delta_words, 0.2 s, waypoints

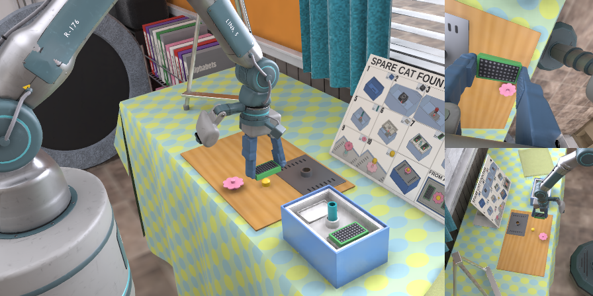R -6 618 974, -14 99 -5, -87 -15 -46, 69. Camera 726, -6 49 87, 99 13 0

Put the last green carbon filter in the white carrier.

R right 29 up 9 near 44 cw 1 tipright 1 close 4
